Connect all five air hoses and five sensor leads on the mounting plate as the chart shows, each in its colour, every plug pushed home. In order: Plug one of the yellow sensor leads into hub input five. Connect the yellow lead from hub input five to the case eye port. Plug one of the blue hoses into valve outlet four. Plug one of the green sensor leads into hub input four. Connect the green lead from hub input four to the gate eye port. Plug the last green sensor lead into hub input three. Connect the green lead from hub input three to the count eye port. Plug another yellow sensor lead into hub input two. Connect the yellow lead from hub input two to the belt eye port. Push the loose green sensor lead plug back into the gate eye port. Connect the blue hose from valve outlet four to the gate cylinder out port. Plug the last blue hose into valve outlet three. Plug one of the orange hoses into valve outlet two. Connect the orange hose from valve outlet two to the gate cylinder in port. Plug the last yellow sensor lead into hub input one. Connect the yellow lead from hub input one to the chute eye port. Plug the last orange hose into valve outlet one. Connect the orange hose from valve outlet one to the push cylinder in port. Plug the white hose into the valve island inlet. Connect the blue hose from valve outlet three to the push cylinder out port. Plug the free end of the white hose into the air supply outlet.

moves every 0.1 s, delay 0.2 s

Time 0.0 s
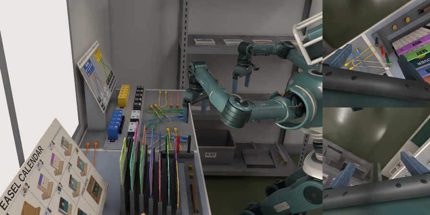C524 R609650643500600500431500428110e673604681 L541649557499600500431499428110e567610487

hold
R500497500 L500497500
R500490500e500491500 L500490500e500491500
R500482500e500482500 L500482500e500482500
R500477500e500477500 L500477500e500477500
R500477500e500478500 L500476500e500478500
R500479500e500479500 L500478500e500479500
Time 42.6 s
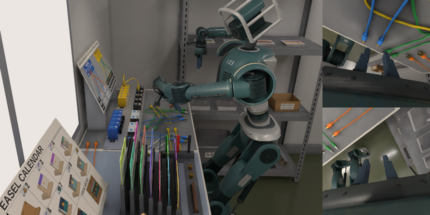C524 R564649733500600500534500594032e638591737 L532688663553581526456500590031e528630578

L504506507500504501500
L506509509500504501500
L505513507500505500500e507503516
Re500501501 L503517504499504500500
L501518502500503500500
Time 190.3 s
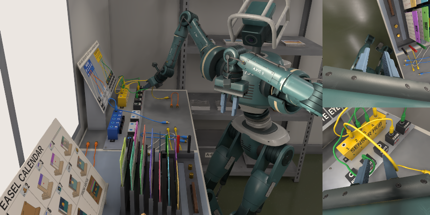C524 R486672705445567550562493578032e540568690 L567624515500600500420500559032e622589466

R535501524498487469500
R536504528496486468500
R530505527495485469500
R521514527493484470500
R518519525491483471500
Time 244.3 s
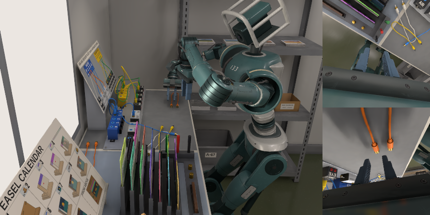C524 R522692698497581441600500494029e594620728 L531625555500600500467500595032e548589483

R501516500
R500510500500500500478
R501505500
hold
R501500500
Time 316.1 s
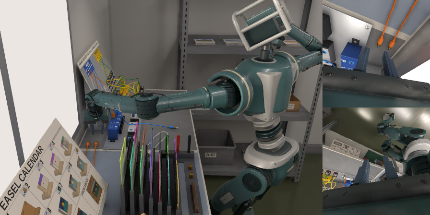C524 R640617658481596481570500429032e714603656 L431683580495595532401500485032e493619516

L495524505500502500500
L497523503
L498522501
L499517500
L500511500
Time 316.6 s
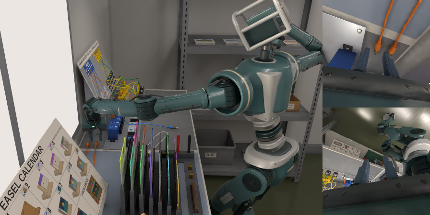C524 R640617658481596481570500429032e714603656 L429695583497595532401500488032e492625525

hold
L500501500
L500500500500500500475
hold
L499500500
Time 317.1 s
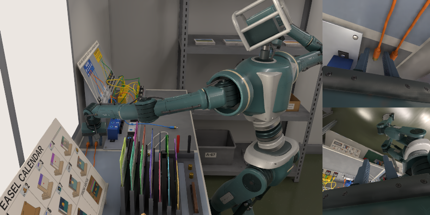C524 R640617658481596481570500429032e714603656 L428700583496595532401500488032e492628526

hold
hold
hold
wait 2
L500492500
L501481500
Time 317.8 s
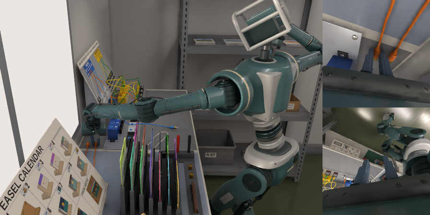C524 R640617658481596481570500429032e714603656 L428700583496595532401500488014e492628527

L501467500
L500456499e499478489
L500448500e499476491
L501446500500501500500e499479493
L500445500500505503500e499478493
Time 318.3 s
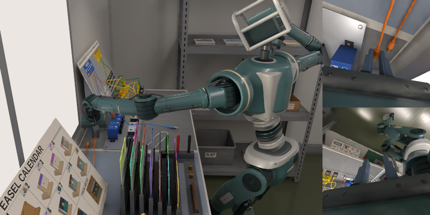C524 R639617658481596481570500429032e714603656 L428687583496595532401500488014e492621522

L500444500499509506500
L502445499498514510500
L503447499497519513500
L506449498496521514500
L508449498496522514500
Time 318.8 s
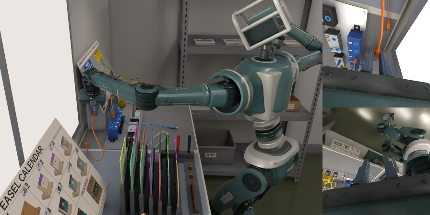C524 R640617658481596481570500429032e714602656 L428656583491594532400490501014e492610518

L510451497495522515500
L511451496494522515500e505484490
L512452496493522515500e505483492
L511452497492523515500
L511454497491522515500
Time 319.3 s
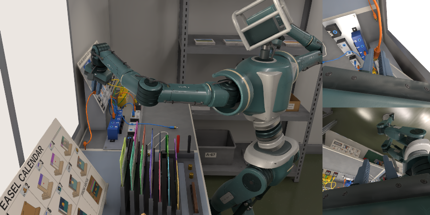C524 R640617658481596481570500429032e714602656 L433629581477593530416466542014e494602512

L511453497490522515500
L512453496489522515500
L512452496489522515500
L510455497487523516500
L509460497485523516500e505482502
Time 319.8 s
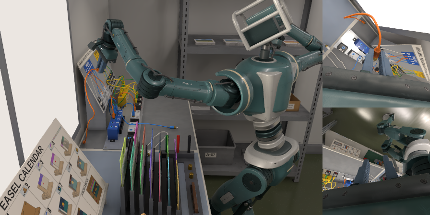C524 R640617658481596481570500429032e714602656 L439603579462589527454457578014e496594511

L507467497484524517500
L505474498483524517500
L501485499482522516500
L499494499483520514500
L498499499487515510500
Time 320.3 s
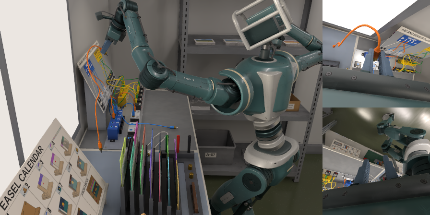C524 R640617658481596481570500429032e714602656 L444582577446581523506476597014e498586512

L499499499491510507500
L500499500496505504500
L500500501
L500500500500500500500
hold
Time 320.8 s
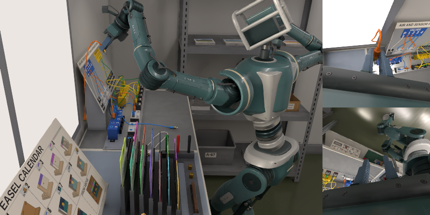C524 R640617658481596481570500429032e714602656 L444580577438575521531500595014e499587510

L500500500
hold
hold
hold
hold
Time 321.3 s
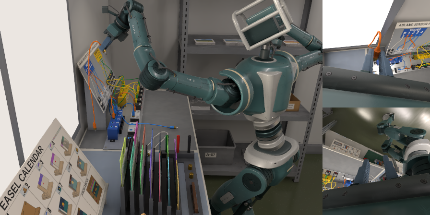C524 R640617658481596481570500429032e714602656 L444580577438576521532500595014e499587510

hold
hold
hold
hold
hold
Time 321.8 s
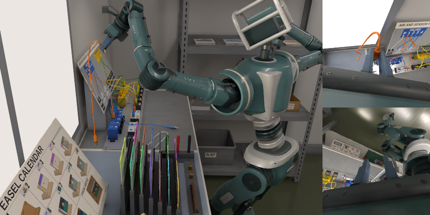C524 R640617658481596481570500429032e714602656 L444580577438576521531500595014e499587510

hold
hold
hold
hold
hold
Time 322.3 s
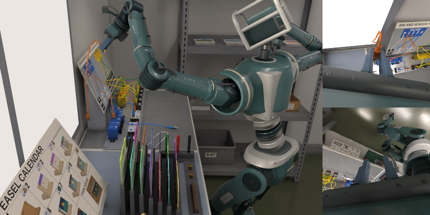C524 R640617658481596481570500429032e714602656 L444580577438576521531500595014e499587510

hold
hold
hold
hold
hold
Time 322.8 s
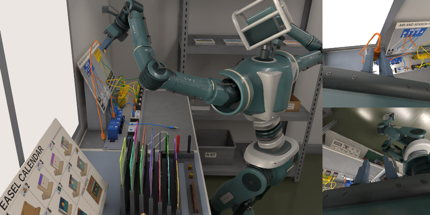C524 R640617658481596481570500429032e714602656 L444580577438576521531500595014e499587510

hold
hold
hold
hold
hold
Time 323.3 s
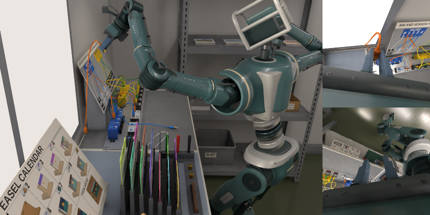C524 R640617658481596481570500429032e714602656 L444580577438576521531500595014e499587510

hold
hold
hold
hold
hold
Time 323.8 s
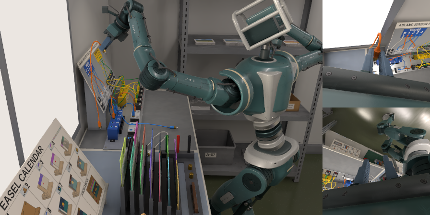C524 R640617658481596481570500429032e714602656 L444580577438576521531500595014e499587510

hold
hold
hold
hold
hold
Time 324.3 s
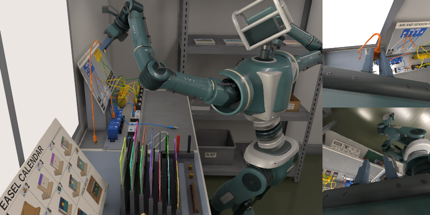C524 R640617658481596481570500429032e714602656 L444580577438576521531500595014e499587510

hold
hold
hold
hold
hold
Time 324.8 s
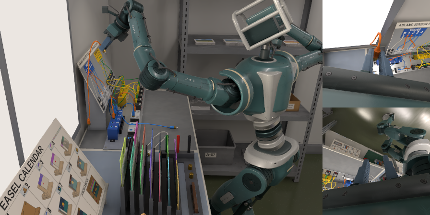C524 R640617658481596481570500429032e714602656 L444580577438576521531500595014e499587510

hold
hold
L505500502
L511500504500501500500
L520500507500502501500
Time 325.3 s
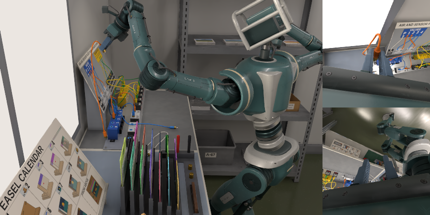C524 R640617658481596481570500429032e714602656 L444580577438576521531500595014e499587510

L527501509500503501500
L531501511500503500500
L533501512500503500500e502496499
L534502513500503501500e503494499
L533502514501503501500
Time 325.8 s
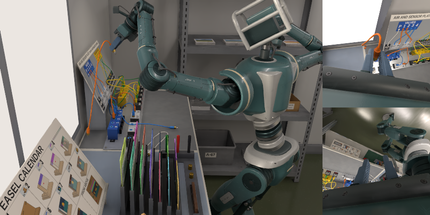C524 R640617658481596481570500429032e714602656 L455581581438575523535500594014e499587509

L533502515501504500500
L532502516500504500500
L532502516500503501500
L532502517501504501500
L532502518501504501500
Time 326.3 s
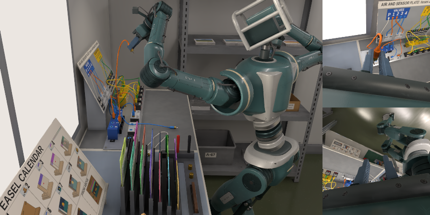C524 R639617658481596481570500429032e714602656 L473582589438574528541500591014e499584511

L531503518501504501500e502489512
L531503519501504501500e505484510
L530503520501504501500e506482511
L530503522501504502500
L528503522501504502500
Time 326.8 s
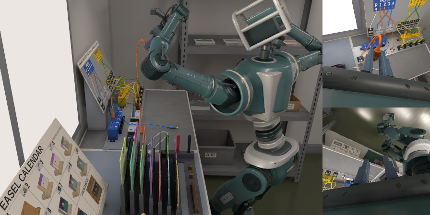C524 R639617658481596481570500429032e714602656 L491584598439572533547500588014e500579517

L527503523501504501500
L528504524501505501500
L527504525501505502500
L526504526501505502500e507487524
L525504527501504502500
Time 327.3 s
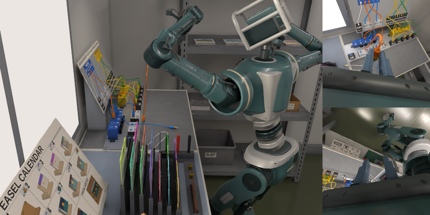C524 R640617658481596481570500429032e714602656 L507586610440570539554500584014e502572528

L524505527502504502500
L522507528502505502500
L522508529502505502500
L520511529502504502500
L519513530502504503500
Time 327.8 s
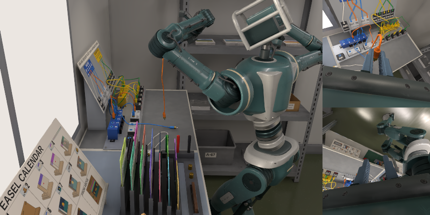C524 R640617658481596481570500429032e714602656 L521589625441566545561500579014e506566542

L515516531503504503500e508499525
L511520530503504503500
L505526528503504504500
L498531526504503505500
L489535522504502505500
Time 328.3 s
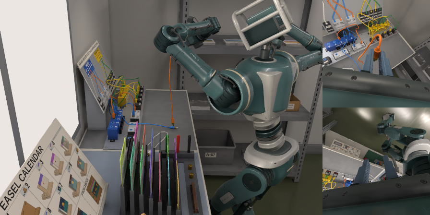C524 R640617658481596482570500429032e714602656 L530597641441561552566500575013e510566557

L481537516504500504500e489524511
L472540508504498504500
L466540500504496505500
L460539491504493505500
L457537483504491505500
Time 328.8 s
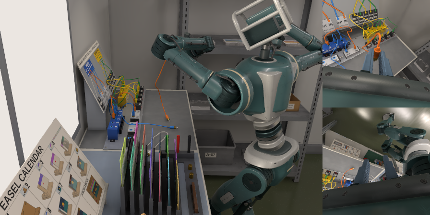C524 R640617658481596481570500429032e714602656 L522616652437552557567500574013e506577565

L455534475503489504500
L454530470503488504500
L453527467502487504500
L454526466502487504500e490515479
L454526466502486504500e492516482
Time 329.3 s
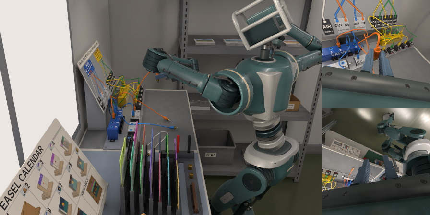C524 R640617658481596481570500429032e714602656 L499636642424543548553500585013e497589557

L454527467501484504500e493516486
L454529468501483503500
L454529470501482503500
L455531472500480503500
L458535475500480502500
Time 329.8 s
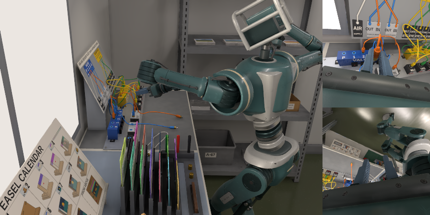C524 R640617658481596481570500429032e714602656 L473651624410536526528500596013e493598548

L467539482500485501500
L475540489500491501500
L477531495e501516509
L477520499500499500500e501512503
L481510500e500508499
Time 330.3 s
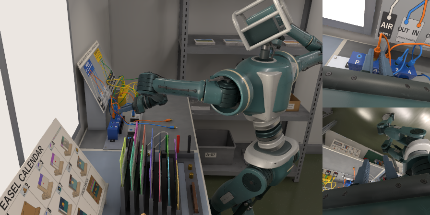C524 R640617658481596481570500429032e714602656 L454668613406533499499500600013e492612551

L487504500e500505498
Re500500500 L493501500
hold
hold
hold
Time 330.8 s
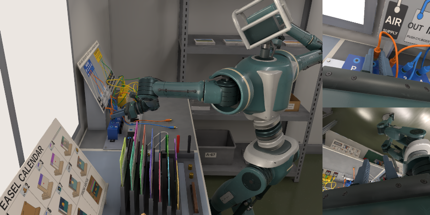C524 R640617658481596482570500428032e714602655 L444676612406533497496500600013e492616551

hold
hold
hold
hold
hold
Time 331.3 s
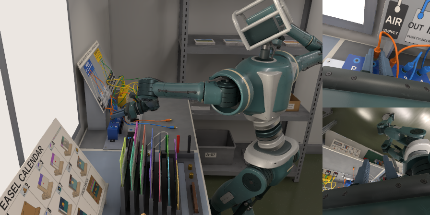C524 R640617658481596481570500429032e714602656 L444676612405533497497500600013e492616551

hold
hold
hold
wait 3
L502502500500500498500
L504503500500500497500
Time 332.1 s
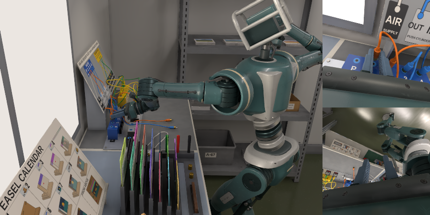C524 R640617658481596481570500429032e714602656 L444676612405533497497500600013e492616551

L503504500
L501505500
L500506500
L500506500
L500506500
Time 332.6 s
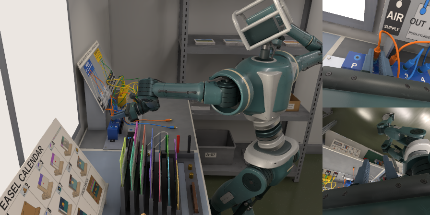C524 R640617658481596481570500429032e714602656 L445678612406535497497500600013e492616551

L500507500
L500508500
L501508500
L501509500
L501511500500501498500
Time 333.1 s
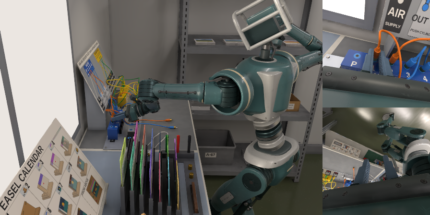C524 R640617658481596481570500429032e714602656 L445680612406534497496500600013e492618551

L501513499
L501514499
L502513499
L502515499
L502517499
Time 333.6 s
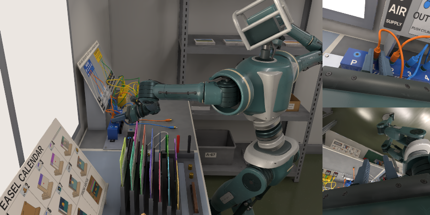C524 R640617658481596482570500429032e714602656 L445681612406533497497499600014e492619552

L502519499
hold
hold
hold
hold
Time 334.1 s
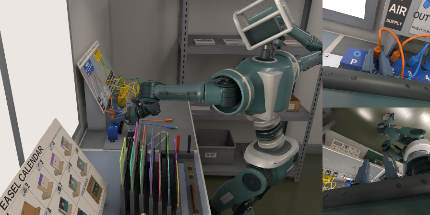C524 R640618658481596482570500429032e714602656 L445682612405531497496499600014e493620552

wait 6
L501508500e499496499
Re500499499 L501501500e499492499
L501500500
L501499500500500498513
hold
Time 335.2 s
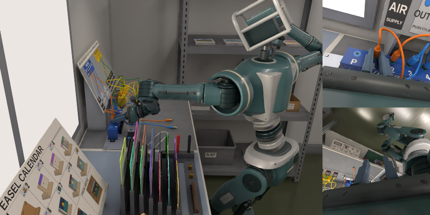C524 R640618658481596481570500429032e714603656 L445682612406534497497500600014e492619552

L501499500
hold
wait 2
L501499500
L508498500
L518496501
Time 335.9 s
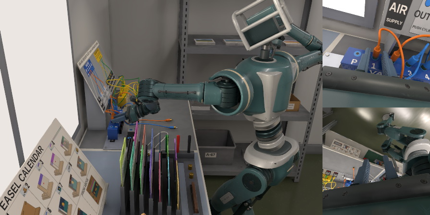C524 R640617658481596481570500429032e714602656 L445682612406535497497500600027e492618552

L531492501
L542489502500500499500
L549489503502500494500
L551490506504500488505
L547492513506500481500
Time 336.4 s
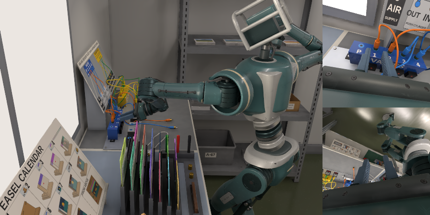C524 R640617658481596481570500429032e714602656 L458678612407536498497500600027e492616552

L543495522507499475500e500492503
L537497531507499472500e502494509
L534499537507499471500e503498512
L532501538507498471500
L532503538507498472500
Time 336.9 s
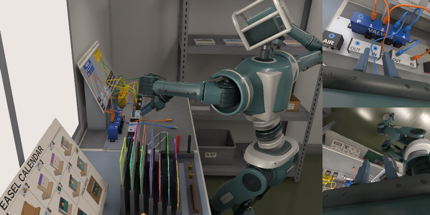C524 R640617658481596481570500429032e714602656 L482674621426567503495491599032e493613554

L532506538506497471500
L531508537505497471500
L531510536505497470500
L530512533505497470500
L526513527504496470500
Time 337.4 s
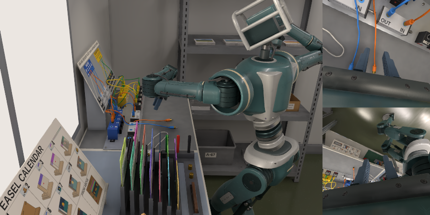C524 R640617658481596481570500429032e714602656 L500676642472596509483486597032e496617564

L521513519502496469500
L515513510501497470500
L509513504501498473500
L505514501501498481500
L502514500500499491500
